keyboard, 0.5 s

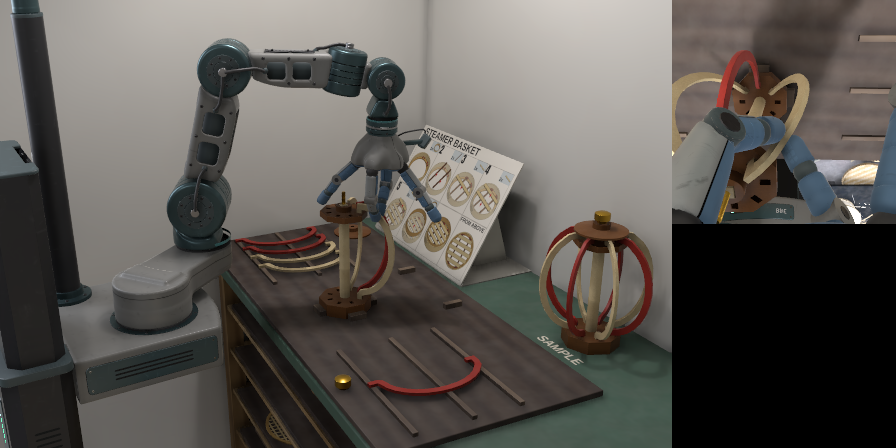R 72 521 1483, -4 100 2, -36 0 -93, 3, tips 0 -12 157, 116 0 145, 0 10 158, -116 0 145. Base. Camera 753, -1 35 94, 100 2 0

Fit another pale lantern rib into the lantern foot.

> f5 z3 thumb 0 -5 1 middle 0 6 2
